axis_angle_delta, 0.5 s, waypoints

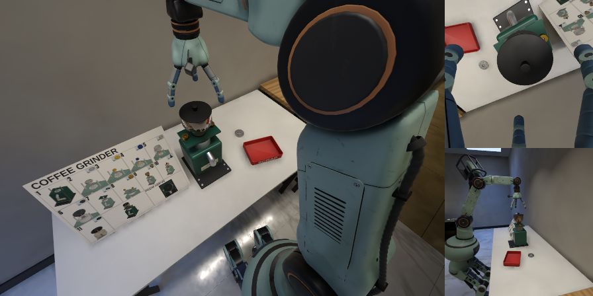R 471 96 1162, 0 -1 -100, 70 71 0, 142, tips 0 -82 147, 71 41 147, -71 41 147. Base. Head -22 53. Camera 44 182 1452, 55 -22 -80, -37 -93 0

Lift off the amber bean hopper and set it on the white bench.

position: 0.9 1.0 -6.4; gripper: 13.1; thumb: 0.0 0.8 0.0; index: -0.6 -0.4 0.0; middle: 0.8 -0.4 0.0
base: 0.0 0.0 0.0
